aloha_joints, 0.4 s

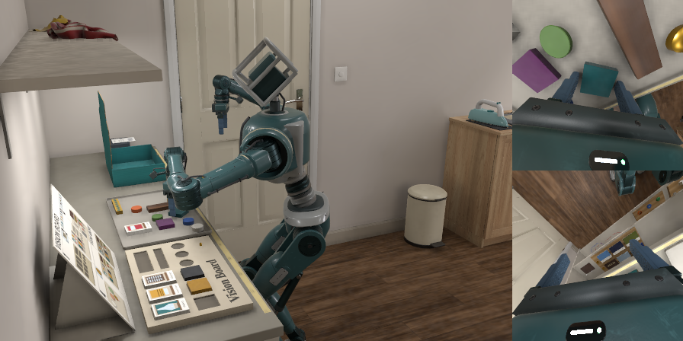R joints 125 88 -91 128 113 -115 45, 280 -360 204, 0 0 -100, 0 100 0, 110. L joints 73 44 -76 119 -99 98 55, 383 150 24, 0 0 -100, -31 -95 0, 66. Torso joints 326. Base. Camera -56 1843 767, 8 -94 -33, -100 -8 -2
[1.282, 0.762, -1.335, 2.077, -1.734, 1.702, 0.968, 0.60, 2.176, 1.529, -1.595, 2.229, 1.972, -2.003, 0.789, 1.00, 0.326, 0.000, 0.000, 0.000]

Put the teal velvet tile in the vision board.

[1.281, 0.762, -1.335, 2.077, -1.734, 1.703, 0.968, 0.45, 2.176, 1.528, -1.595, 2.229, 1.972, -2.003, 0.789, 1.00, 0.326, 0.000, 0.000, 0.000]
